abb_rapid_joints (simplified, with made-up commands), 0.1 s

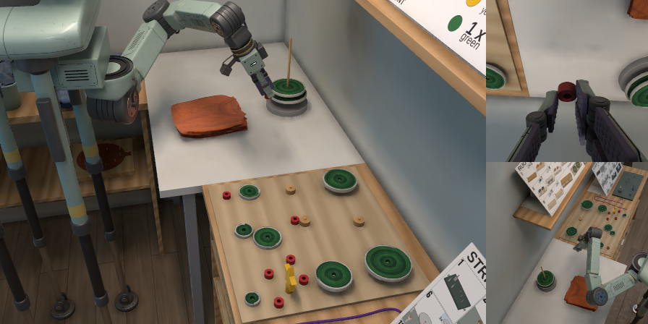R joints -72 103 59 129 86 95 110, 650 45 1015, 46 8 -89, -18 98 0, 19. Torso joints 608. Base. Camera 450 -1233 1728, 8 80 -60, 99 -10 0
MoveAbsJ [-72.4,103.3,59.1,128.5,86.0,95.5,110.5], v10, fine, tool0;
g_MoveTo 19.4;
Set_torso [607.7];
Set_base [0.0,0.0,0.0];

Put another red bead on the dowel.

MoveAbsJ [-76.2,101.8,57.6,122.6,86.4,95.9,120.7], v400, fine, tool0;
g_MoveTo 9.9;
Set_base [0.1,0.1,0.0];
